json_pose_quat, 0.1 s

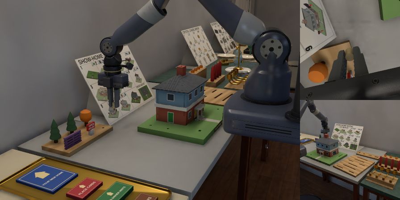R 602 99 108, 1 0 -100, -100 2 -1, 15. Base. Camera -77 1117 509, 44 -85 -30, -89 -45 -1
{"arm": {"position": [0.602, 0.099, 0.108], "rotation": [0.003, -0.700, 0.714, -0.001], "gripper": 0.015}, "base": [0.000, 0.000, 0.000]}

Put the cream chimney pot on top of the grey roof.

{"arm": {"position": [0.569, 0.064, 0.144], "rotation": [0.001, -0.700, 0.714, 0.001], "gripper": 0.000}}
